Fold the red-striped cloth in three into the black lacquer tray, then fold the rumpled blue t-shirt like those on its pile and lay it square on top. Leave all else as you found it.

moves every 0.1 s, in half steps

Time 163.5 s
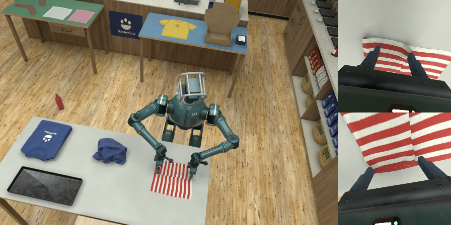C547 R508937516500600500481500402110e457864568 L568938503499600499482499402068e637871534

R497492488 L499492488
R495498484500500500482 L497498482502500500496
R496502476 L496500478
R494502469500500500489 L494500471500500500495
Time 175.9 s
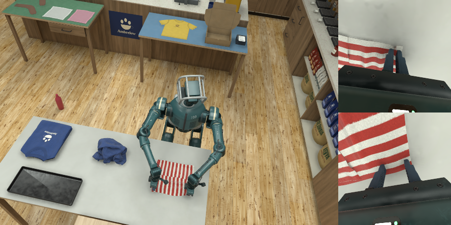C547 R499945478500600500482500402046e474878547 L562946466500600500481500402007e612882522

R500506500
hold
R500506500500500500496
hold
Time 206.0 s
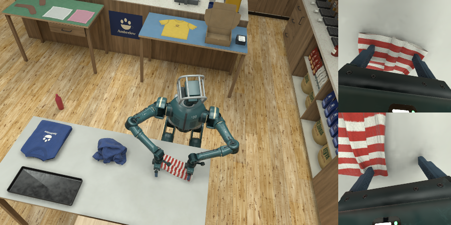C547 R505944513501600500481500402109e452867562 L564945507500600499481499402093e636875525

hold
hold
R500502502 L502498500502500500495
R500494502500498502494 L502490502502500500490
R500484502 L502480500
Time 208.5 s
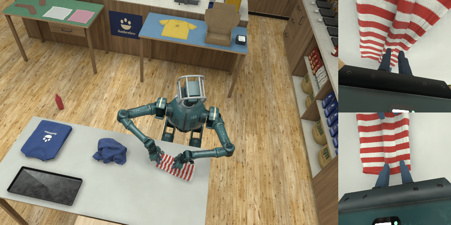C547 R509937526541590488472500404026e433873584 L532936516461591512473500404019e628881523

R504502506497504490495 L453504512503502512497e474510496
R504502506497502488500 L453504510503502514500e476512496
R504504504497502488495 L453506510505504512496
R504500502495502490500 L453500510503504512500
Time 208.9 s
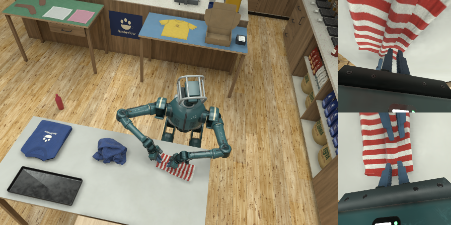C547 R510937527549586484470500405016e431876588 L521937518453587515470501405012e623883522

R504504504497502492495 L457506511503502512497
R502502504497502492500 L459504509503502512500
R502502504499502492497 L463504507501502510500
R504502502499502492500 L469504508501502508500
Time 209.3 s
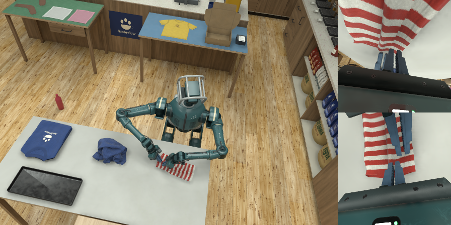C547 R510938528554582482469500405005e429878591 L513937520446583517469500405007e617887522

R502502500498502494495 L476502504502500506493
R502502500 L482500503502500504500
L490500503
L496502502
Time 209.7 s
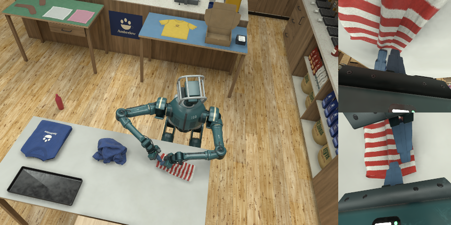C547 R511938528555581481468500405000e429879592 L510938521445581518468500405000e615889522

hold
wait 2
R500502498 L498502498
R498504496 L496504496
R498506494 L492508495
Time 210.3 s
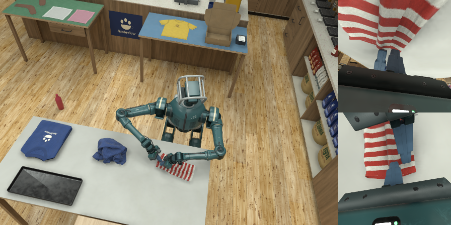C547 R511938528555581481468500405000e429879591 L509938521445581518468500405000e614890522

R498506494 L492510495
R498508494 L492512495
R498510494 L494512494
R500510496 L498514496
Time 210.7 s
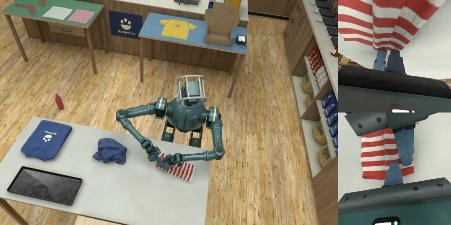C547 R510940527555581481468500405000e430879590 L508940520445581518468500405000e612891522

R500510500 L500514500
R500510500 L500514500
R500512500 L500514500
R500510500 L500512500e500500500
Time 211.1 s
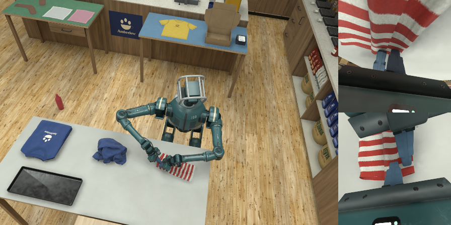C547 R510942526555581481468500405000e430880590 L507944519445581518468500405000e612893522

R500506500 L500508500e500498500
hold
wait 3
R500504500500500500500 L500508500
L498508498
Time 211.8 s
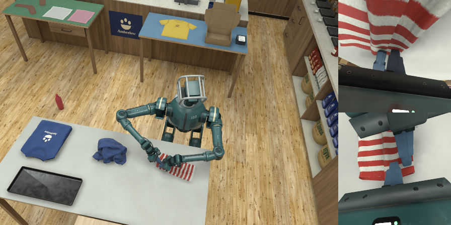C547 R510942526555581481468499405000e430880590 L507944519444581518468499405000e612893522

L498508494
L497508490
L495508486500500500500
L493508481
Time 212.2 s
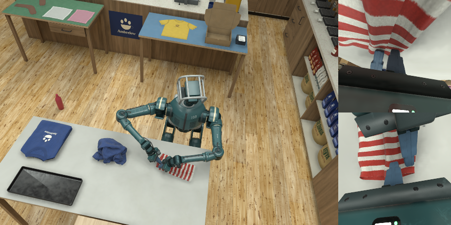C547 R510942526555581480468499405000e430880590 L506944518444581519468500405000e611893522

L494508477
L494508477
L494508477
L494508477
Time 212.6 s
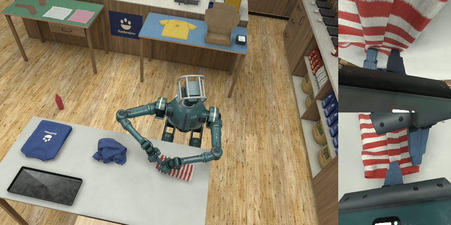C547 R510942526555581480468499405000e430880590 L505944515444580519468500405000e609894522

L494508479
L495508484
L499508488
L501508490
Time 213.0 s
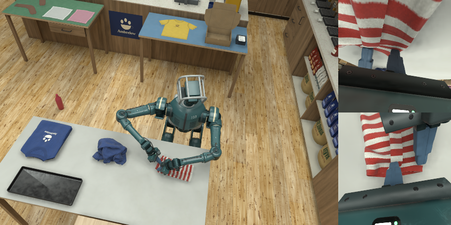C547 R510942526555581480468499405000e430880590 L504944512444580519468500405000e607894522

hold
L500508494
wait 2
L500508494
L499508492
L499508488
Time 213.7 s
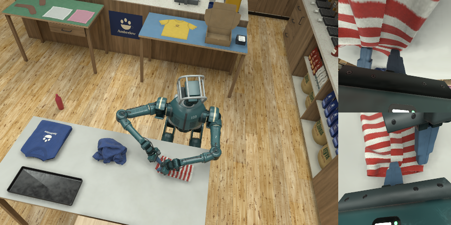C547 R510942526555581480468499405000e430880590 L504944511444580519468500405000e607895523

L497508486
L497508482
L497510482
L498510480
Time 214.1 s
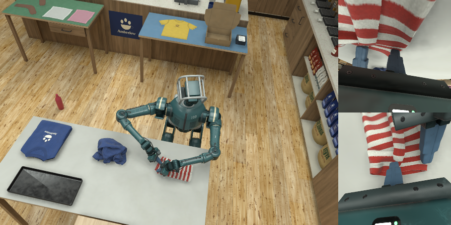C547 R510942526555581480468499405000e430880590 L503944509444580519468500405000e605895523

L496510480
L495510482
L497510484
L499510486
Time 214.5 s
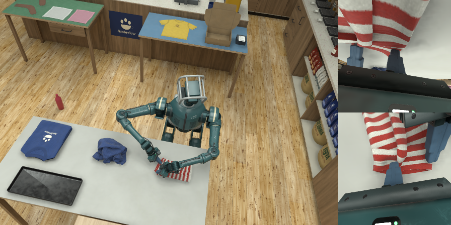C547 R510942526555581480468499405000e430880590 L502944506444580519468500405000e603895523

hold
L501510492
L501510492
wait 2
L501510492
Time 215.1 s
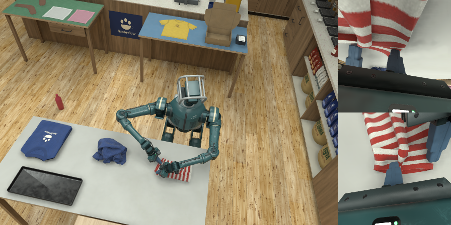C547 R510942526555581480468499405000e430880590 L502944506444580519468500405000e603895523

L499510490
L495510488
L493510487
L491510487
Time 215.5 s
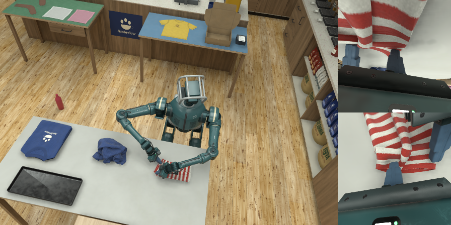C547 R510942526555581480468499405000e430880590 L501944505444581519468500405000e601896523

L491510485
L493510487
R500504502 L497510492
L498510494
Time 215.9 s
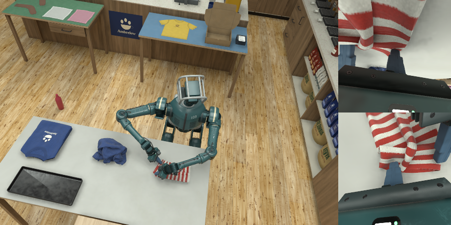C547 R510943526555581480468499405000e430880590 L500944503444581519468500405000e599896524

hold
hold
hold
R500500502
R500498506
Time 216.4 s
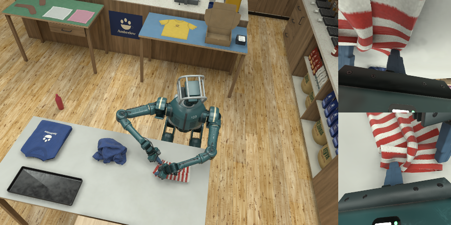C547 R510942527555581481468499405000e430880590 L500944503444581519468500405000e599896524

R501492508
R501488508
R501486510
R501486510 Le500496500
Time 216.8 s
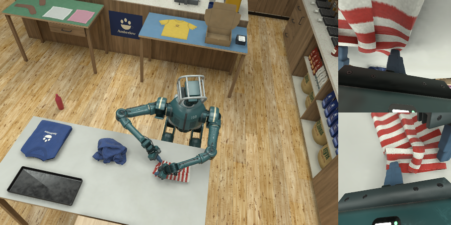C547 R511940529555581481468499405000e429880592 L499944503444580519468500405000e599896524

R497484508 L504502498
R495482508 L506494496
R489482509 L508482497
R487482511 L510470499
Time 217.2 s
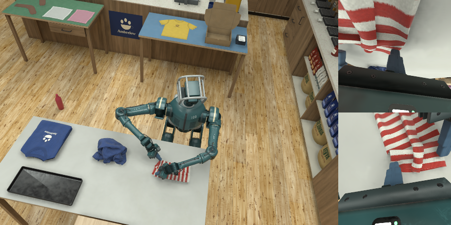C547 R509936531555581481468499405000e428879595 L501942502444581518468500405000e600894523

R489486507 L508472501
R492490505 L506480498
L504490498
L502496500
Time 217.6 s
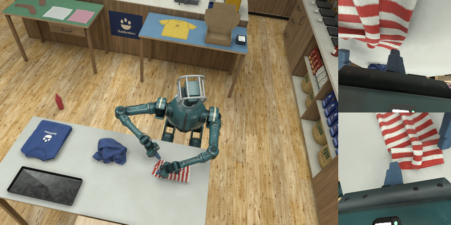C547 R507934532555581481468500405000e427879597 L502938502444581518468500405000e602892523

R500500500
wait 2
L506498502500500498500
R500502498502498502500 L515496507500498498500
R502502498502498504500 L527492514498496496500
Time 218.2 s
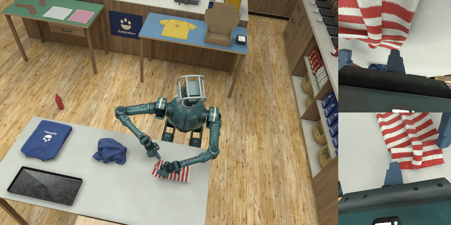C547 R507934532555581481468500405000e427878597 L503937502445581518468500405000e603891523

R502502496502498506500 L537488519498496494500
R504504498501496508500 L542486523499496492500e542474495
R504506496503496508500 L546488524499494492500e546468496
R502504496503496508500e510486479 L546492524499494492500e546474500
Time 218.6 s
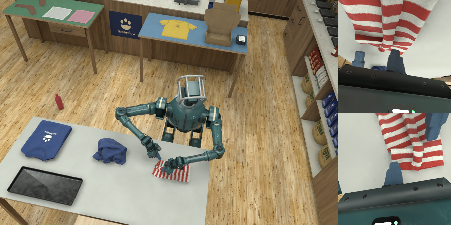C547 R508935531552584484471499404000e428877593 L511935507448584515472500404000e613886522

R502504496503496508500 L546494524499496492500
R504504496501494508500 L544498523497496492500
R504506496501494508500 L544504523499496490500
R504504496501494508500 L546506524499496490500
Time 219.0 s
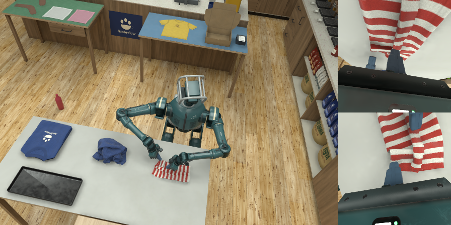C547 R509936530546588488475500403000e431875589 L523934512454588511476500403000e622882522

R504504496503494508500 L548508524499496490500
R504506496503494510500 L548510524499496490500
R504506494501496510500 L546510524499496492500
R504506494501496508500 L542510521499496492500
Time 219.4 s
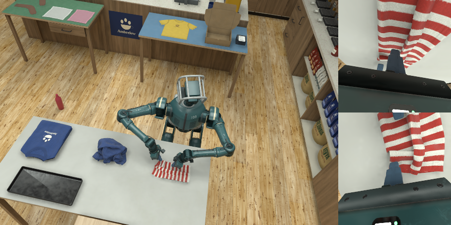C547 R510937529540591491479500402000e433873584 L533936518459591508479500402000e630880523

R502506496502496506500 L537510517499496492500
R502508498502496504500 L525512514e518488505
R502508500 L517514509500498496500e508496503
R502508500500498502500 L508514505e502506500
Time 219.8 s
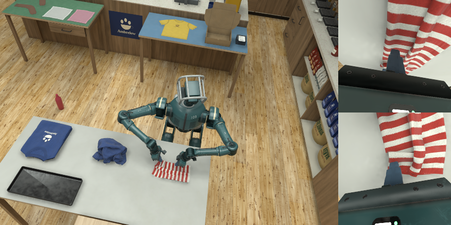C547 R510939529537592493481500402000e435873582 L539938521463593507482500402000e634879525

R500510500 L502516500e502504500
R500514500 L500518500e502504500
R500516500 L500518500e502508500
R500514500e502500496 L500518500e500512498
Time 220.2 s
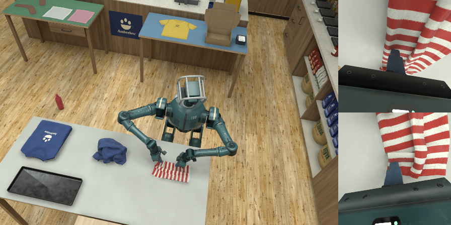C547 R510941529537593493482500402000e435874581 L539942521463593507482500402000e634880524

R500514500 L500518498
R500510500 L500514500
R500510500 L500512500
hold
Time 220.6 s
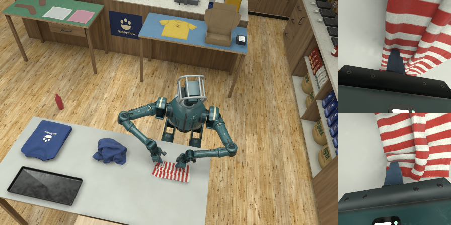C547 R511943529537593493482500402000e435874580 L539945521463593507482500402000e634882524

L500506500
L500506500500500500500
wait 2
R498504500
R494504500
R492504499
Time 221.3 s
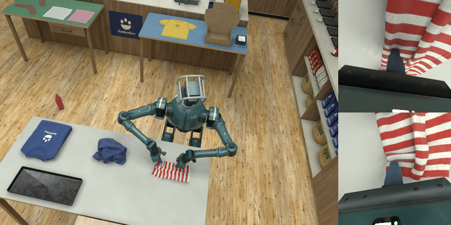C547 R510943529537593493482499402000e435875581 L539945521463593507482500402000e634882524

R488504499
R486504499
R484504499
R482504499
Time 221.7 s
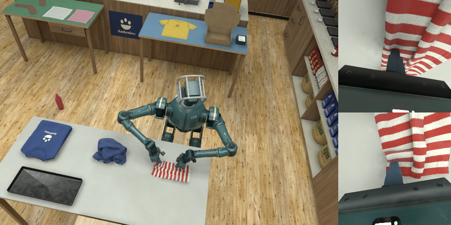C547 R508943529537593493482499402000e434875582 L539945521463593507482500402000e634882524

R480504498
R480504498
R480504498
R482504499
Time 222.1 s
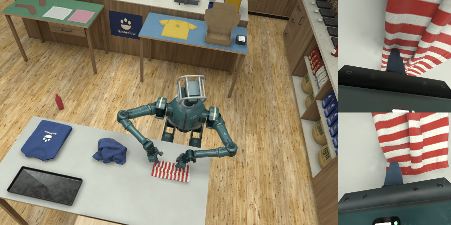C547 R504943528537593493482499402000e432876585 L539945521463593507482500402000e634882524

R482504499
R484504499
R486504499
R490504499
